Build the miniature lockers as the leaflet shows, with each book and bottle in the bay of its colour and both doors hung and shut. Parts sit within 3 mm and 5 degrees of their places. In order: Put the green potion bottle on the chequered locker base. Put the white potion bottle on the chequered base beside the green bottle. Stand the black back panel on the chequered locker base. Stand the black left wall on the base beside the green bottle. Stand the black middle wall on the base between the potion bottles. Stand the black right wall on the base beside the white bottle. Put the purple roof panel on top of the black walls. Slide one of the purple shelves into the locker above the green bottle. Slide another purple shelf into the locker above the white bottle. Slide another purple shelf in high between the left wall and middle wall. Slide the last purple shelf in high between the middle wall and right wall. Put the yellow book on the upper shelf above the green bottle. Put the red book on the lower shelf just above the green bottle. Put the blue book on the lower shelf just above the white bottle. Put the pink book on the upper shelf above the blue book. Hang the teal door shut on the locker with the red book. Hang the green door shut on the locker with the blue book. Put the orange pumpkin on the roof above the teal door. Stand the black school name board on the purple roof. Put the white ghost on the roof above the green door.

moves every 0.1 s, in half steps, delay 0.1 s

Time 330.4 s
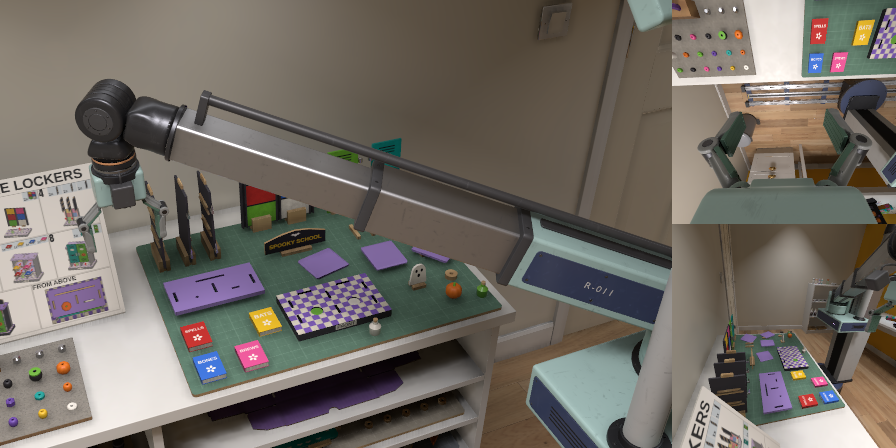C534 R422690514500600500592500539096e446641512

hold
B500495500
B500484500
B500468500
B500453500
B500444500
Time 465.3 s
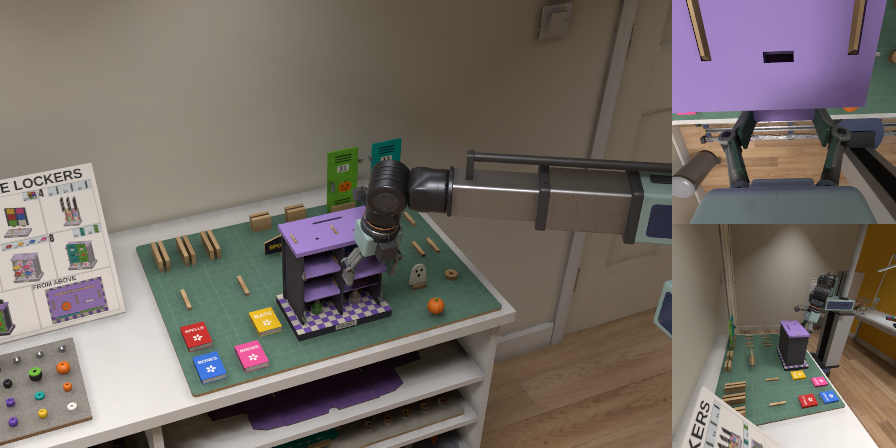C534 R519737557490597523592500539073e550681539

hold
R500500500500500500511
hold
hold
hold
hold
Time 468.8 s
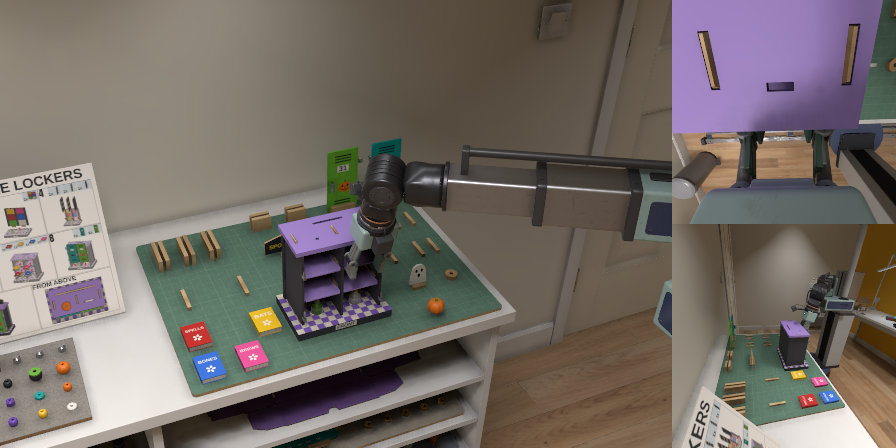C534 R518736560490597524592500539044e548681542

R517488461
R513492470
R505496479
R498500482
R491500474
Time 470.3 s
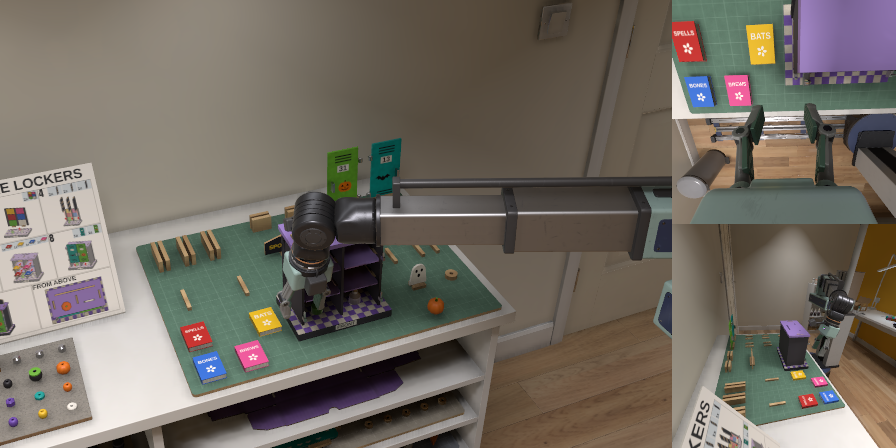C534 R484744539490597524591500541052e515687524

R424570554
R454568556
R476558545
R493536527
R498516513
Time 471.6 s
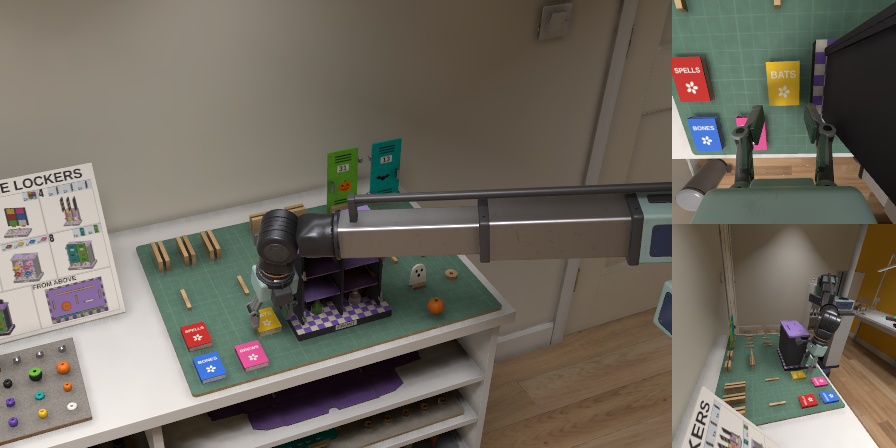C534 R474758549489597524591500541052e504700533

R500544500
R500526500
hold
hold
R500500500500500500484
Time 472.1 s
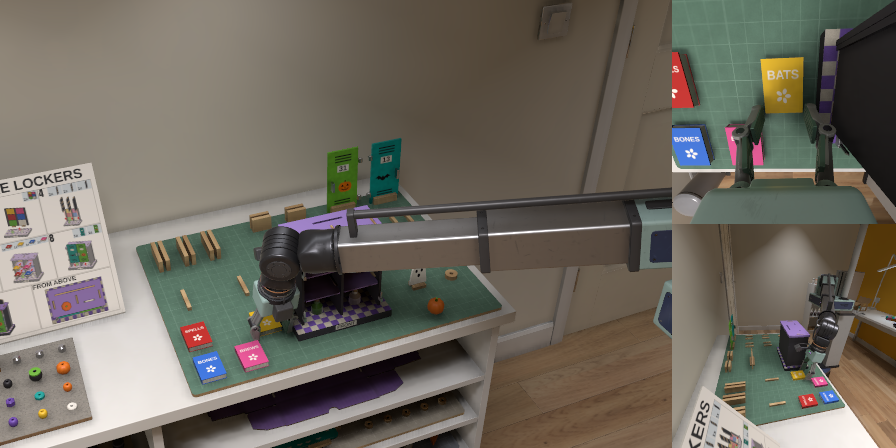C534 R474766549488596524591501541052e505707533

hold
hold
hold
R498500499
hold
hold
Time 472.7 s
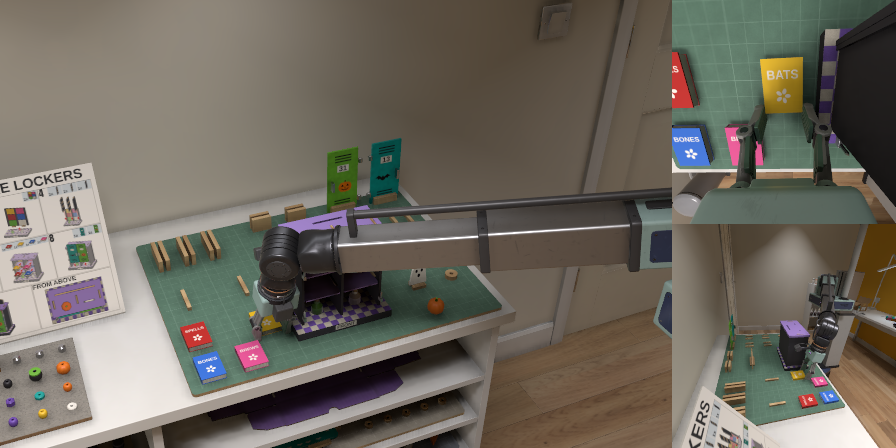C534 R474766549488596524591501541045e505707533

hold
hold
R501486498
R502472497
R502464490
R503464478
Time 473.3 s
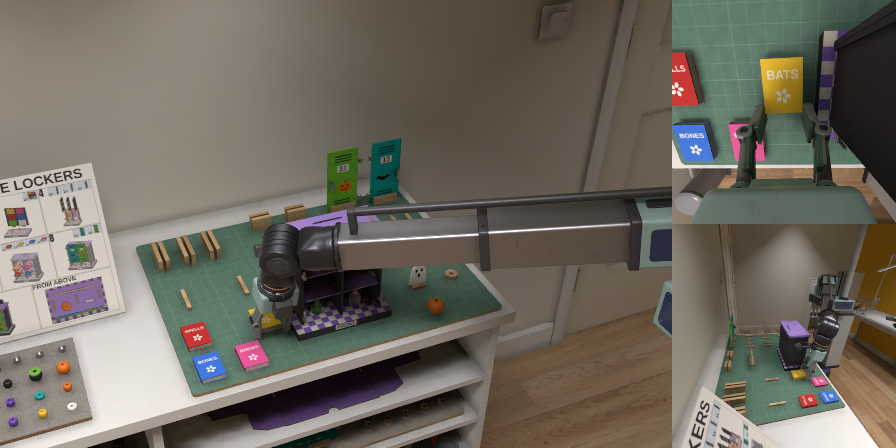C534 R474763549488596524591501541045e505705533

R513454453
R526440431
R549426422
R567420427
R584414446
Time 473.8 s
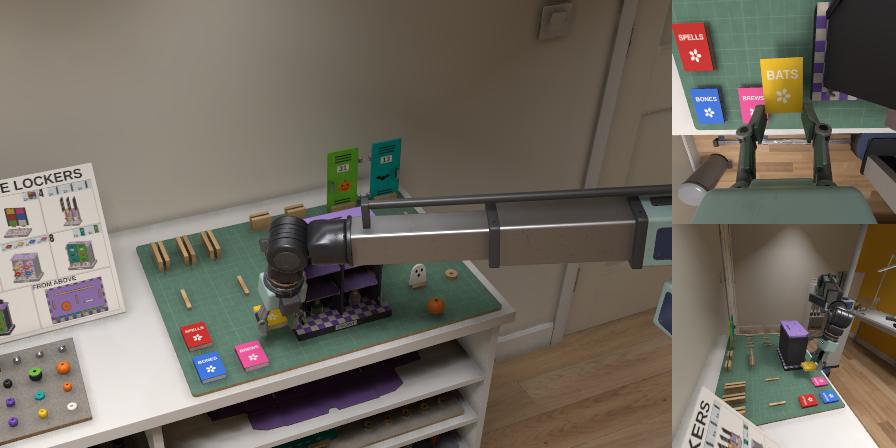C534 R479751537488596524591501541045e509696523

R594414463
R600418486499502497500
R599428508
R580446521
R558468528500502500500
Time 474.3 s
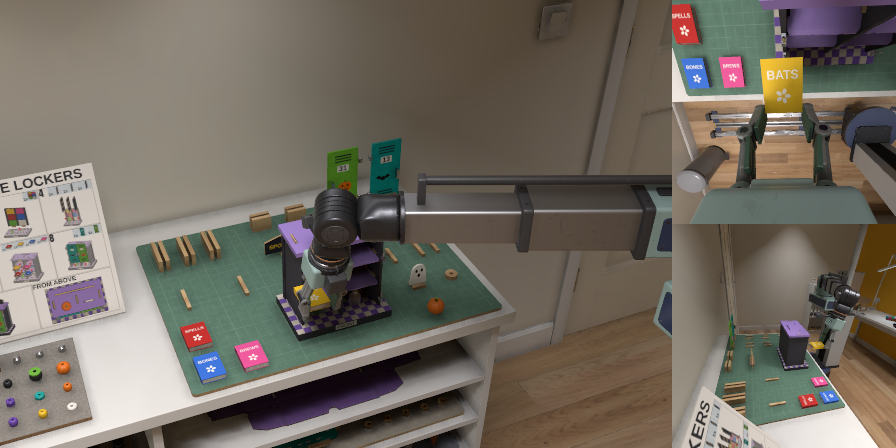C534 R501733532489596524592500540045e532678518

R533486526
R517496521
R507502517
R501504516
R502504511
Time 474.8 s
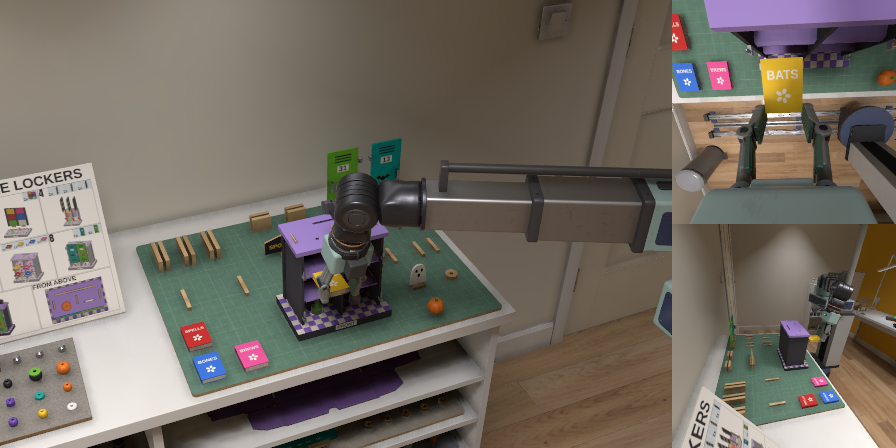C534 R505731537489596524592501539045e537676522

R501502506
hold
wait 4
R492500519
R483502539
R476502556
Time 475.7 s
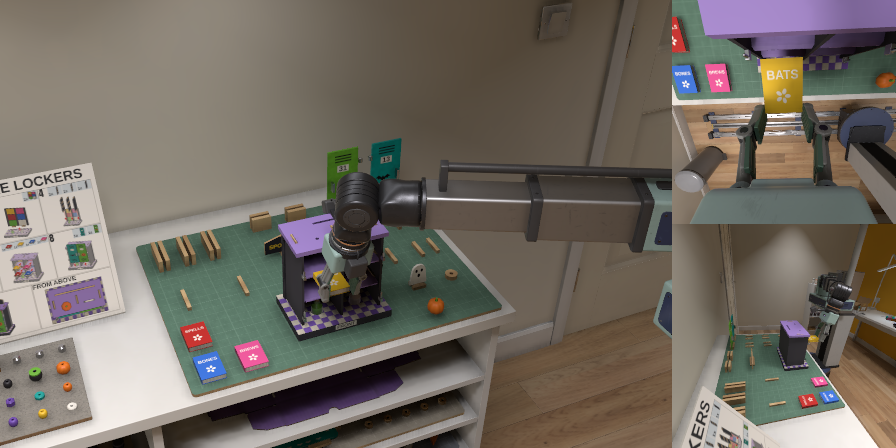C534 R505732539489596524592501539045e536676525

R475504558500502500500
R481506545
R488508531
R494506515
R498502506502500501500
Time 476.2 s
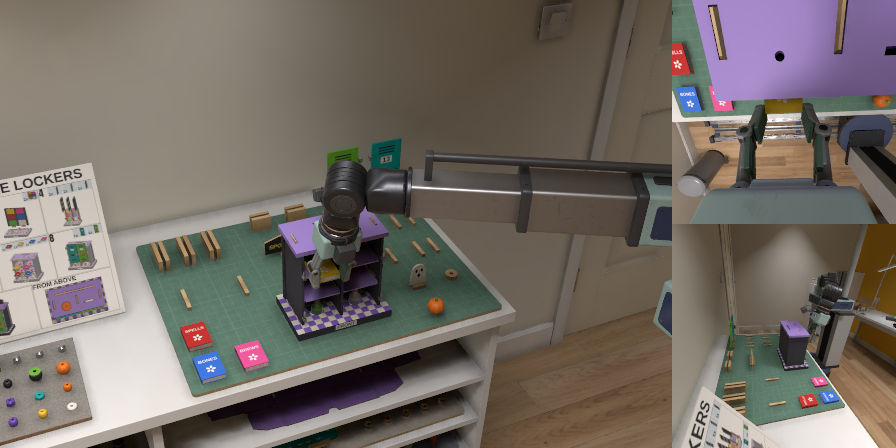C534 R501733549489597524592500539045e532677532

R499500502
hold
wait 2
R500500500500500500511
hold
hold
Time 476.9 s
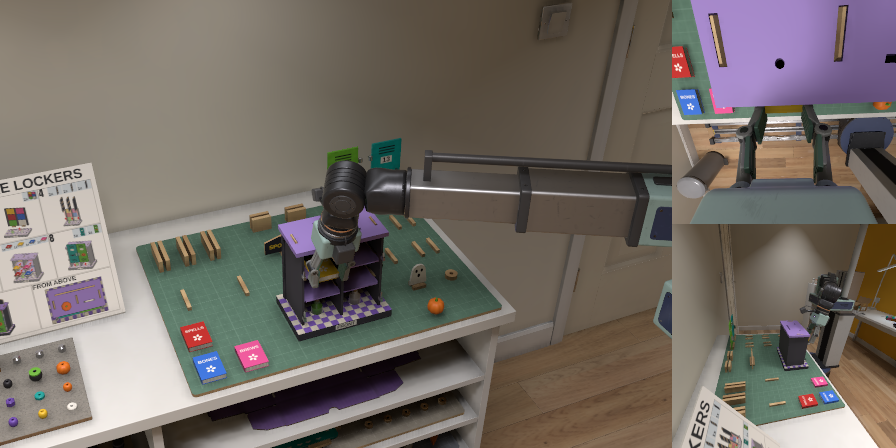C534 R501733549489596525592501539045e532678532

hold
hold
hold
R506500487498500499500
R510500478498498499468
R510498478
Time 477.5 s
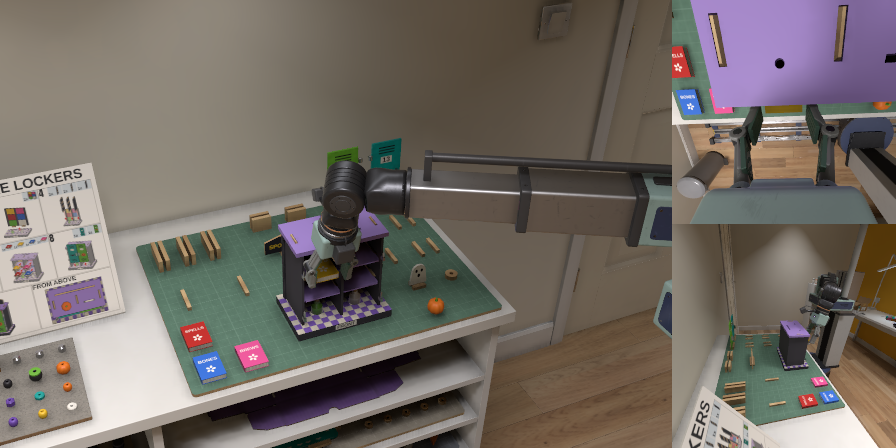C534 R501733548489596524592500539056e532678531

R506498487
hold
hold
hold
R499500502
R494500513
